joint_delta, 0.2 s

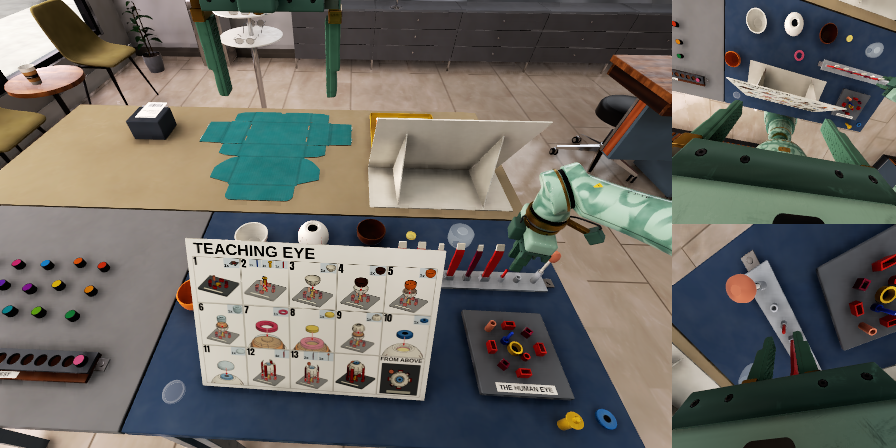R joints 72 43 -91 59 -121 81 -80, 538 -382 93, 1 -2 -100, -96 26 -1, 26. L joints 130 17 -106 77 163 -115 95, 471 78 505, -1 0 -100, 0 -100 0, 110. Torso joints 424. Base. Camera 119 2 660, 67 2 -74, 3 -100 0

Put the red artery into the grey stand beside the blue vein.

R480478504461507478492500
